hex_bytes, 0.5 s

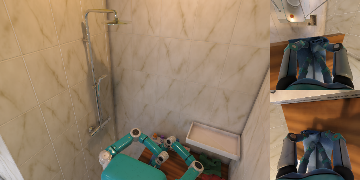R 235 1318 1133, -38 90 21, 23 31 -92, 31, tips 0 -30 123, 31 0 124, 0 14 126, -6 0 123. L 143 1322 962, -36 91 20, -90 -29 -31, 31, tips 0 30 123, 31 0 123, 0 -14 126, -7 0 123. Base. Camera 1357, 0 49 87, 100 0 0

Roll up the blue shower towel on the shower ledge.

8047FF7E58008008009568007E77F77FE8007FA8009668116958008098077F27E280080080095E80081880081380080280069C808694800806800800800
